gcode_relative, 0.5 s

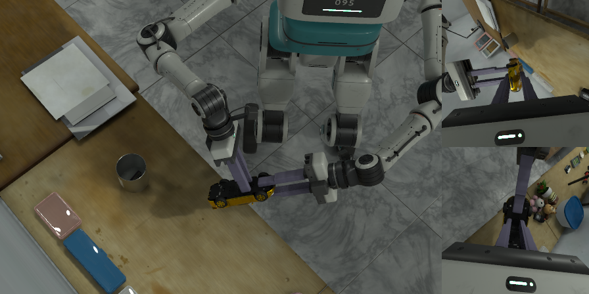R 585 -230 242, 40 37 -84, 92 -9 39, 23. L 592 -179 236, 5 -92 -39, 40 38 -84, 28. Camera 1215 -263 1732, -44 -2 -90, -5 100 0

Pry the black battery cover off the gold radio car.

T1 G91 G1 X-0.5 Y-0.3 Z1.7 A0.0 B0.0 C0.0 S68.2
T2 G91 G1 X0.0 Y0.0 Z0.0 A0.0 B0.0 C0.0 S0.0
